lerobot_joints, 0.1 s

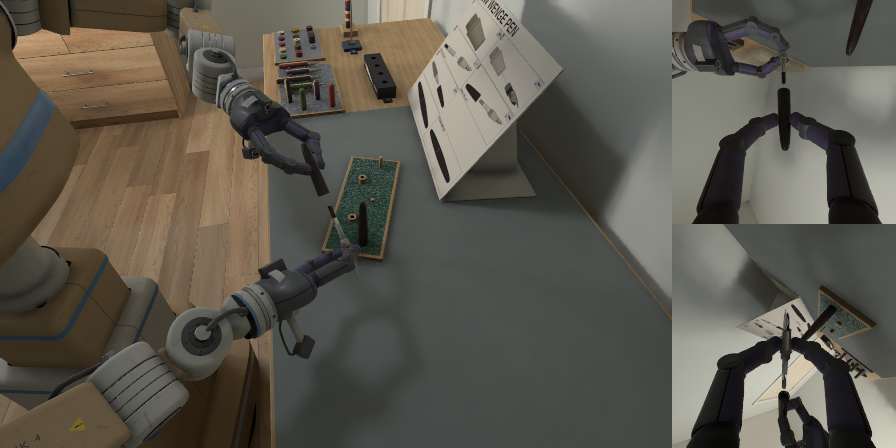R joints 61 30 -87 85 7 -8 -65, 579 -29 113, 67 72 -20, -64 42 -64, 6, tips 0 -9 145, 0 14 146. L joints 68 42 -81 114 -6 -28 0, 525 53 209, 70 -68 -24, 63 73 -24, 9, tips 0 13 145, 0 -12 146. Torso joints 459. Base. Camera 601 -396 560, -7 69 -72, 100 5 -5
{"right_j1.pos": 60.5, "right_j2.pos": 29.8, "right_j3.pos": -86.9, "right_j4.pos": 84.8, "right_j5.pos": 7.3, "right_j6.pos": -8.0, "right_j7.pos": -65.4, "right_grip.pos": 5, "right_thumb_x.pos": 0.0, "right_thumb_y.pos": -9.5, "right_thumb_z.pos": 145.3, "right_index_x.pos": 0.0, "right_index_y.pos": 13.6, "right_index_z.pos": 146.2, "left_j1.pos": 67.6, "left_j2.pos": 42.5, "left_j3.pos": -80.6, "left_j4.pos": 113.8, "left_j5.pos": -5.9, "left_j6.pos": -28.4, "left_j7.pos": -0.4, "left_grip.pos": 7, "left_thumb_x.pos": 0.0, "left_thumb_y.pos": 13.4, "left_thumb_z.pos": 145.3, "left_index_x.pos": 0.0, "left_index_y.pos": -11.8, "left_index_z.pos": 146.1, "t1.pos": 458.7, "forward.pos": 0.0, "left.pos": 0.0, "turn_left.pos": 0.0}

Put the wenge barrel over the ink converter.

{"right_j1.pos": 60.4, "right_j2.pos": 29.8, "right_j3.pos": -87.0, "right_j4.pos": 84.7, "right_j5.pos": 7.4, "right_j6.pos": -7.9, "right_j7.pos": -65.4, "right_grip.pos": 0, "right_thumb_x.pos": 0.0, "right_thumb_y.pos": 9.7, "right_thumb_z.pos": 135.3, "right_index_x.pos": 0.0, "right_index_y.pos": -17.3, "right_index_z.pos": 128.4, "left_j1.pos": 67.9, "left_j2.pos": 41.3, "left_j3.pos": -82.7, "left_j4.pos": 112.1, "left_j5.pos": -3.6, "left_j6.pos": -27.7, "left_j7.pos": -1.3, "left_grip.pos": 0, "left_thumb_x.pos": 0.0, "left_thumb_y.pos": 2.2, "left_thumb_z.pos": 140.2, "left_index_x.pos": 0.0, "left_index_y.pos": 5.7, "left_index_z.pos": 137.5, "t1.pos": 459.4, "forward.pos": 0.0, "left.pos": 0.0, "turn_left.pos": 0.0}
